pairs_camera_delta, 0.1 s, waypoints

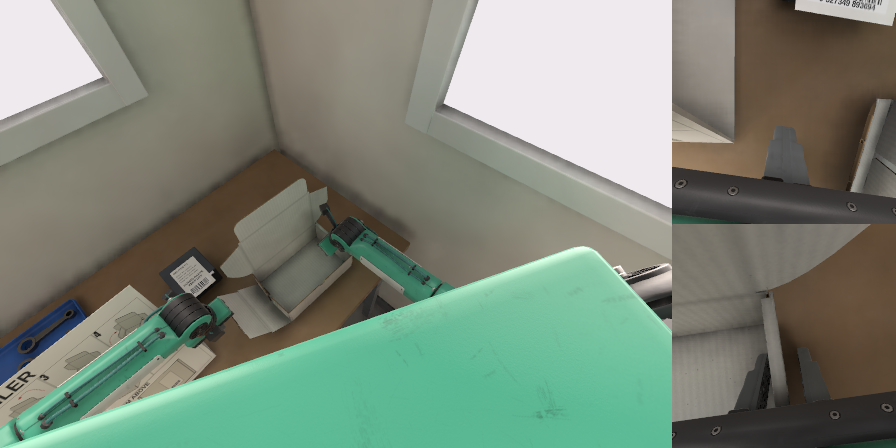R -25 52 958, -28 12 95, 70 -65 29, 28. L -306 269 772, -4 41 91, 71 -63 32, 0. Base. Camera 1654, 0 -55 -84

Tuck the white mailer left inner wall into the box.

R: position x=+0 y=+5 z=+7 rotation rx=+0.2 ry=-0.7 rz=+0.5 | L: position x=+3 y=-6 z=-1 rotation rx=-0.5 ry=-0.3 rz=+0.7 | base forward=-1 left=+0 turn_left=+0.0
